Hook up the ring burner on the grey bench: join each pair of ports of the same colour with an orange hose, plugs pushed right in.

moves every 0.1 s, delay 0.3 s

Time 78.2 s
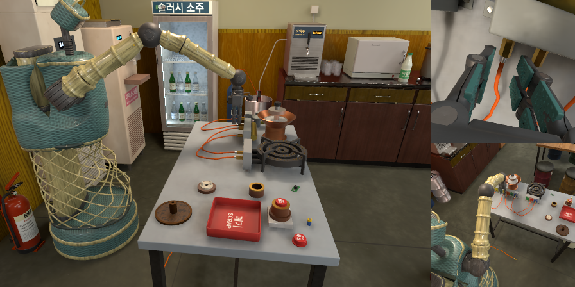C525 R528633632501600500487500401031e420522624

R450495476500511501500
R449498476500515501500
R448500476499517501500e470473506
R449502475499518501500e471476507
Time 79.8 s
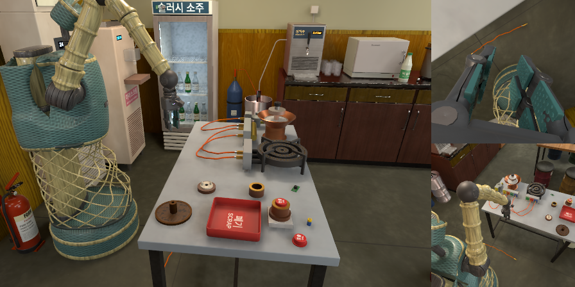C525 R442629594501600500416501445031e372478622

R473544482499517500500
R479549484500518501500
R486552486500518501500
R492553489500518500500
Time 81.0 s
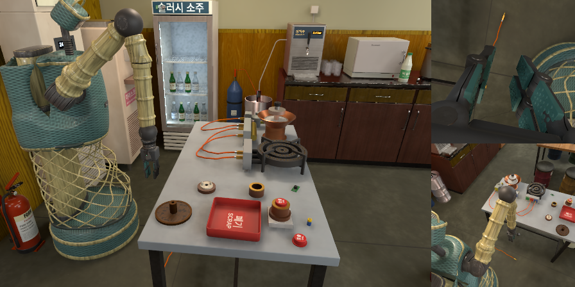C525 R417690575499600499402500522031e411512577

R501554493
R501554493
R501555493
R501555493
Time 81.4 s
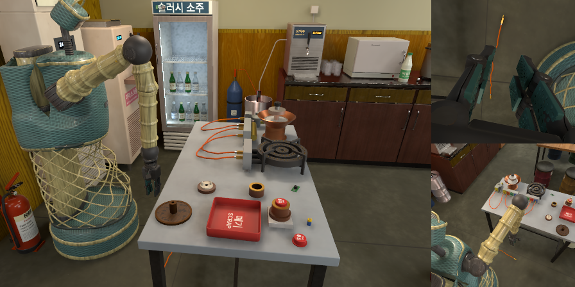C525 R417717571499600499404499529031e422543556

R501554493
R500554494
R500552494
R501548494
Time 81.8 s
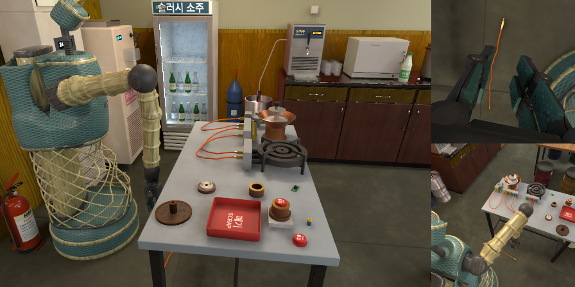C525 R418742568499600499404499529031e426569547

R501538495
R500525497
R500513499
hold
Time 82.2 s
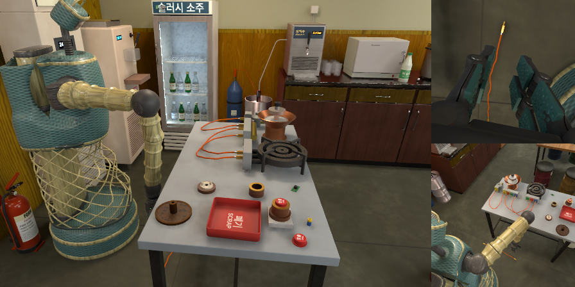C525 R418764565499600499404499529031e426590543

hold
hold
hold
R500506500
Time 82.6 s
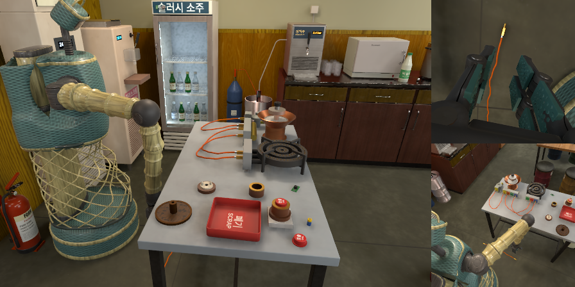C525 R418769564499600499404500529031e426594542

R500515501
R500528501
R500539501
R500547501500499499500
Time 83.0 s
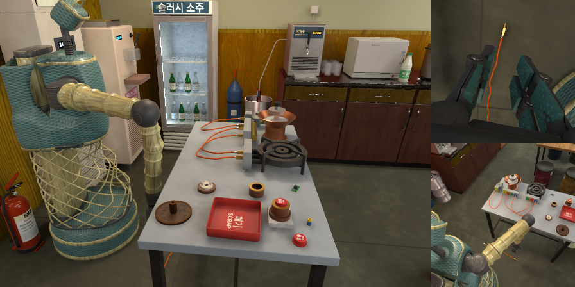C525 R418770564499600499404500529031e426595542

R500550501
R499552501
R499552501
R499552501500499500500
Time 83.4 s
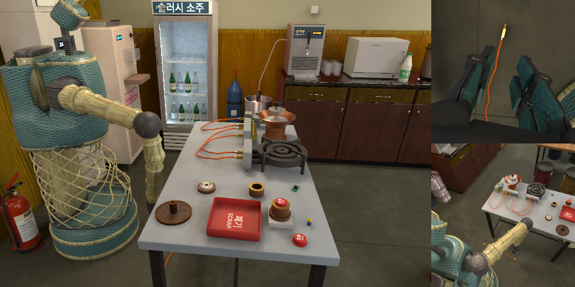C525 R418789565500600499404500528031e425616545

R500552501
R500552501500499499500
R499551501
R499548500
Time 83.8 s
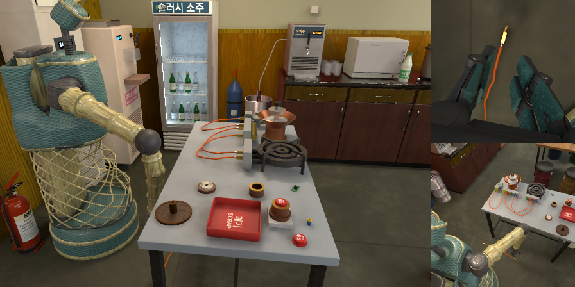C525 R418813565499600499404499527031e422638553

R500542501
R500530501
R500518500
R500508499
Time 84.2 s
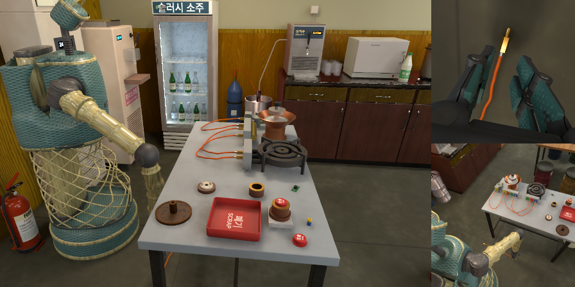C525 R417835565499600499404499527031e415659563

R500502500
hold
hold
R500504500
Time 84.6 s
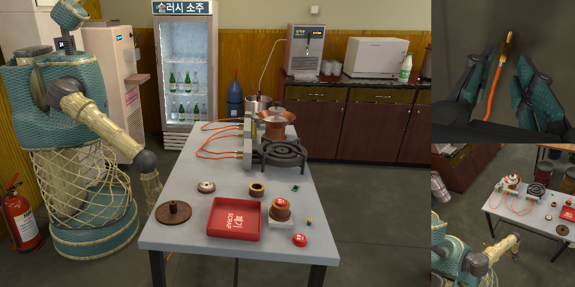C525 R417842565500600499404500527031e413664565

R501509500
R500515500
R500518501
R501516500
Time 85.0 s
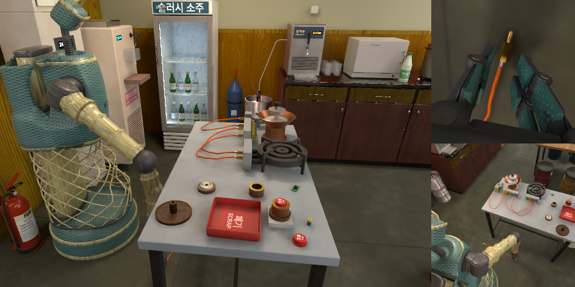C525 R417843565500600499404500527031e412665566

R501511500
R500505500
hold
hold
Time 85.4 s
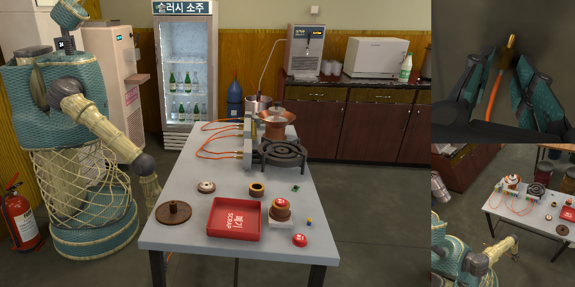C525 R418850566500600499404500527031e408673572

R500500501500499500490
R500500501500499500469
hold
hold
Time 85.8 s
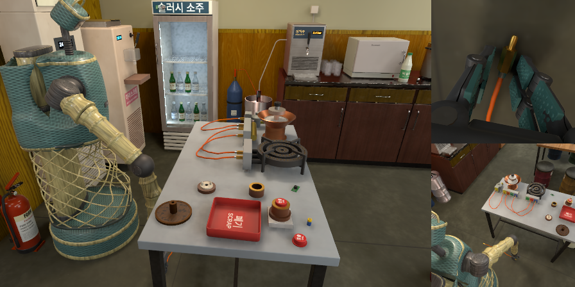C525 R418851565500600499404500526031e408674572

hold
hold
R500495499
R500488499
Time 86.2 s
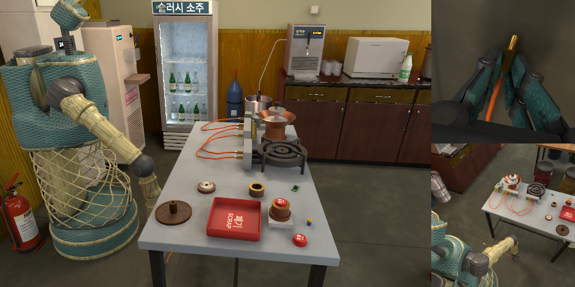C525 R418851566500600499403500526015e408674572

R501476499
R500465499
R501455498
R500448498
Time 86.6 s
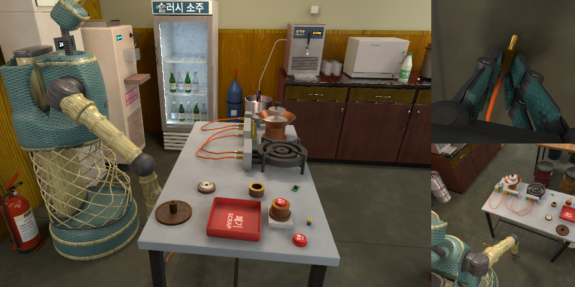C525 R418846566500600499403501526015e411668567

R501444498
R501443497
R500444497
R500444498e515447489
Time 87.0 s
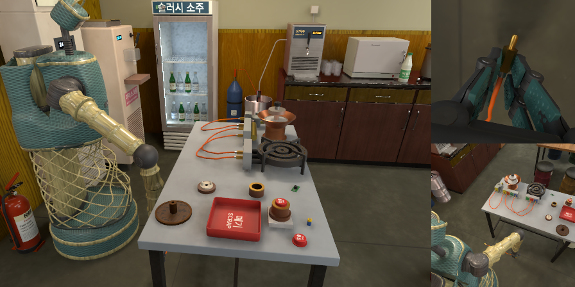C525 R418824565501600499403501526015e418647553

R501444498e513446491
R501444497
R500444497
R500444498
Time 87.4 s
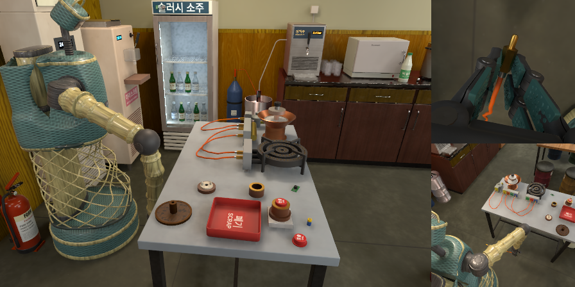C525 R418802564501600499403501526015e422629547

R501444497
R501443497
R501443498
R501444498
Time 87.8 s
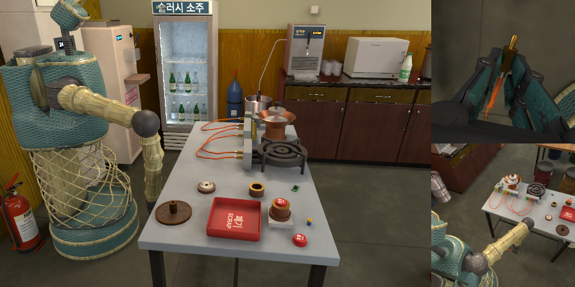C525 R419778563501600500403501526015e425605541

R501444498500498501500
R500443497500495501500
R500443497499491501500
R501444497499487501500
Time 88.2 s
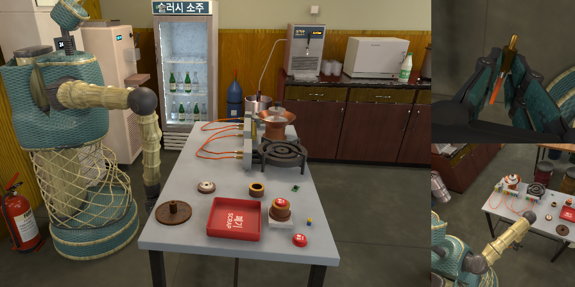C525 R419750563501600500403501525015e424574541

R502443497499485501500
R501443498500483500500
R501443498500482500500
R501444497500483501500
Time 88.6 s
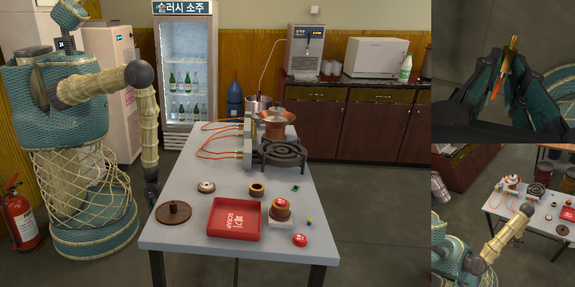C525 R419726562500600499400500507015e421548550

R501443498499483501500
R501443498499482501500
R502443497500482501500
R503444497500483500500
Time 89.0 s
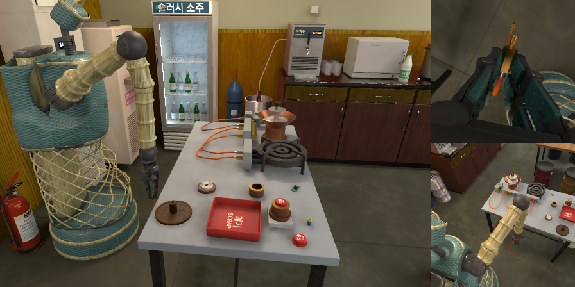C525 R419704561501600500401501484015e416529558

R504444497500483500500
R505443497500482501500
R507443497500482501500
R508444496500483500500
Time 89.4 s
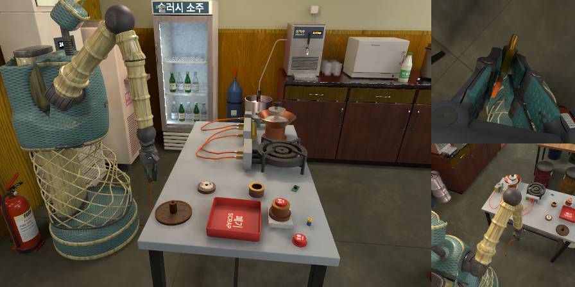C525 R420679560501600500409501459015e403506571

R509445495500483500500
R510446495500483501500
R513446496500482501500
R514445495500482500500
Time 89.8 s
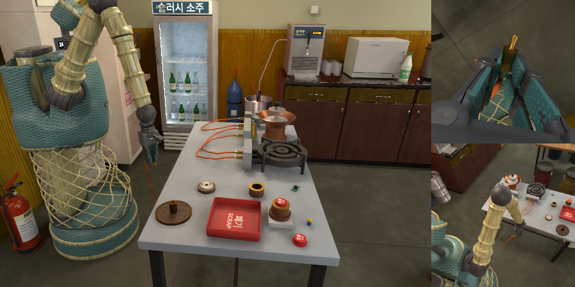C525 R423652558501600500425501434015e381484583

R514446494500483500500e461481499
R516446494500483500500e464485496
R517448495500483501500e468488495
R517448495500484501500
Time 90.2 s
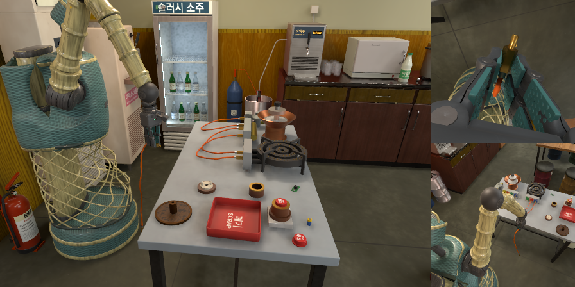C525 R428631556501600500443500418015e367476586

R517448494500486500500
R517449494500489500500
R515456495500493500500
R512464496500496500500
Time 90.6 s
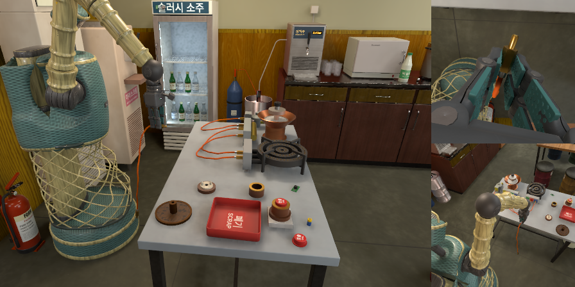C525 R435607553501600500465500406015e352470584

R508475498500498500500
R505485499e499499504
R503494500e501500504
Re501500502
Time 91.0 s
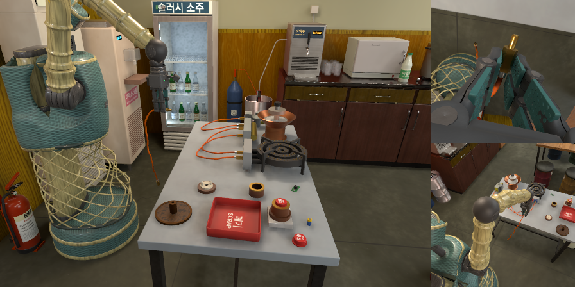C525 R441589551501600500475500403015e344468583

hold
R499499500
hold
hold
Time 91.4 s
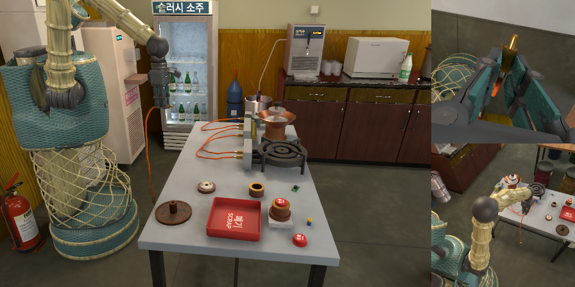C525 R442587551501600500475500403015e344468584

hold
hold
hold
hold
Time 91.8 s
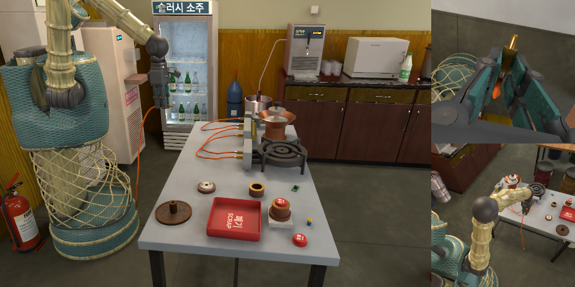C525 R442587550501600500475500403015e344468584

hold
hold
hold
hold
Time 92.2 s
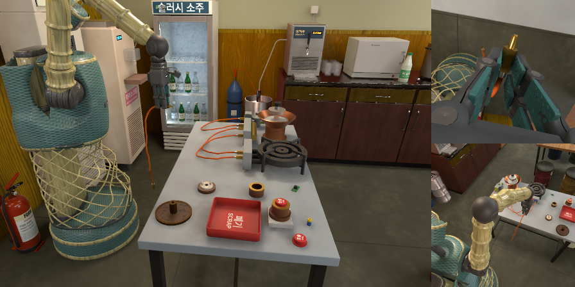C525 R442587551501600500475500403015e344468584

hold
hold
hold
hold
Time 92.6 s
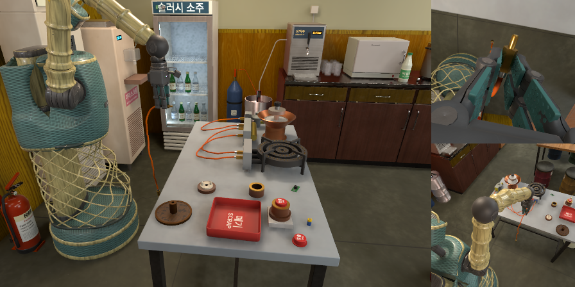C525 R442587551501600500475500403015e344468584

hold
hold
hold
hold
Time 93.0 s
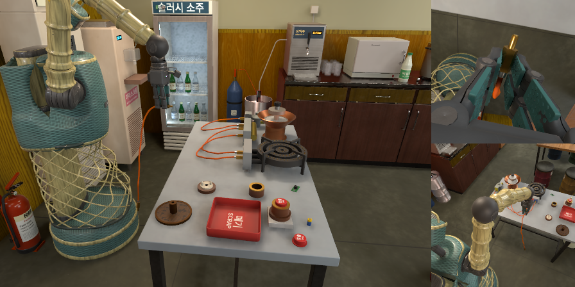C525 R442587551501600500475500403015e344468584

hold
hold
hold
hold
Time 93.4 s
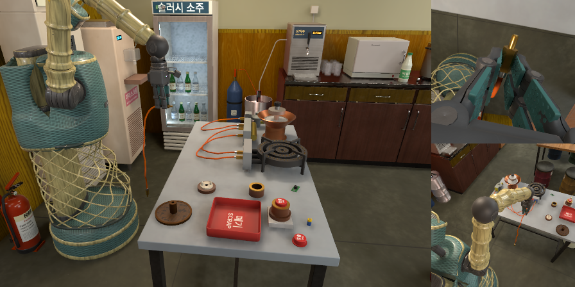C525 R442587551501600500475500403015e344468584

hold
hold
hold
hold
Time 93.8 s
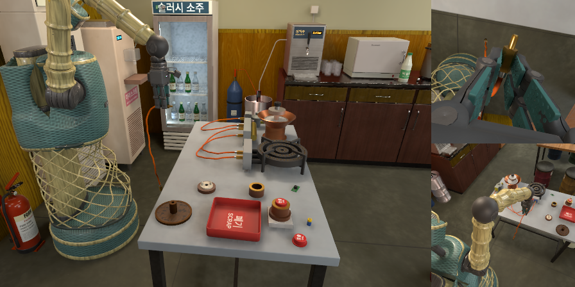C525 R442587551501600500475500403015e344468584

hold
hold
hold
hold
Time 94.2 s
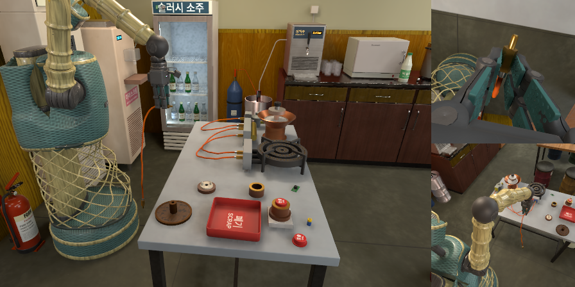C525 R442587551501600500475500403015e344468584

hold
hold
hold
hold
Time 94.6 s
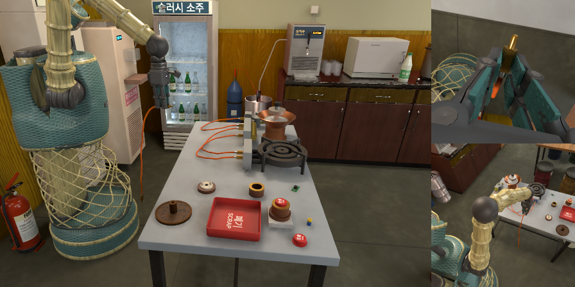C525 R442587551501600500475500403015e344468584

hold
hold
hold
hold
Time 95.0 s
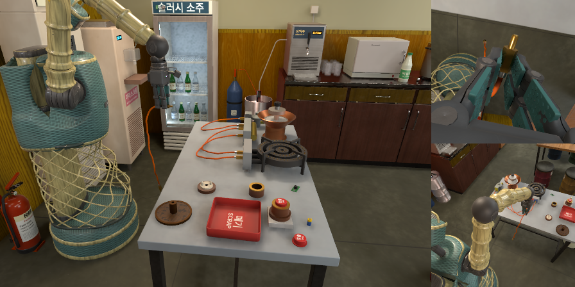C525 R442587551501600500475500403015e344468584

hold
hold
hold
hold
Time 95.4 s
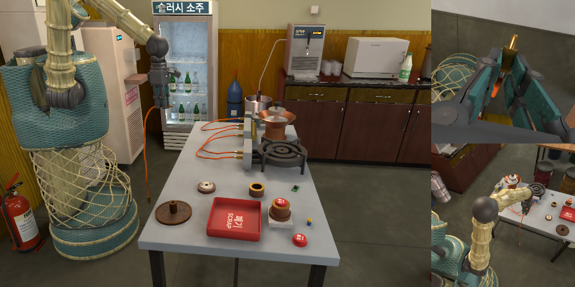C525 R442587551501600500475500403015e344468584

hold
hold
hold
hold
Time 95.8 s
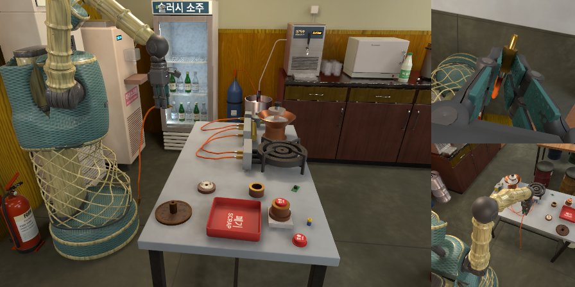C525 R442587551501600500475500403015e344468584

hold
hold
hold
hold
